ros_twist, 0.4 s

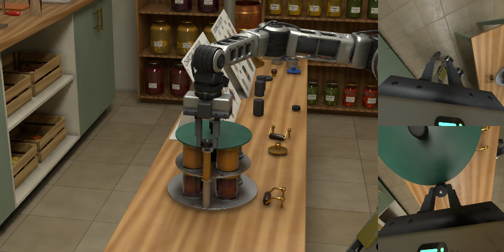R 551 -69 186, 0 0 -100, -92 39 0, 29. L 268 390 272, 0 0 -100, 57 -82 0, 30. Base. Camera 829 1324 774, -15 -92 -36, -99 16 1

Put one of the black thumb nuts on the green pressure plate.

right_twist: {linear: {x: -0.001, y: -0.001, z: 0.000}, angular: {x: 0.00, y: 0.00, z: -0.09}}
right_gripper: {position: 0.000}
left_twist: {linear: {x: 0.000, y: 0.000, z: 0.000}, angular: {x: 0.00, y: 0.00, z: 0.00}}
left_gripper: {position: 0.030}
cmd_vel: {linear: {x: 0.000, y: 0.000}, angular: {z: 0.000}}
